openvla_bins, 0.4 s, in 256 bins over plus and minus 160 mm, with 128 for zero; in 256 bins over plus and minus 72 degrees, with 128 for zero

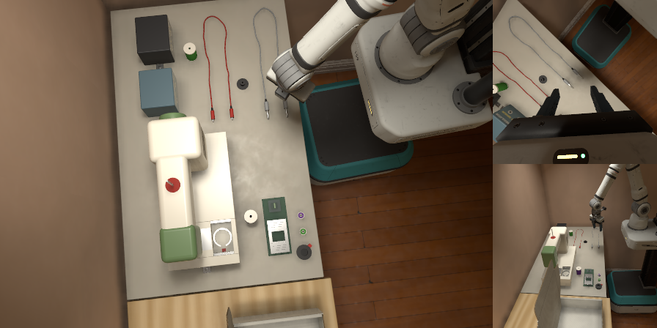R 112 -198 1047, 7 -1 100, 82 58 -5, 60. Camera 1968, 0 -18 -98

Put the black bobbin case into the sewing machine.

102 167 137 127 106 69 139
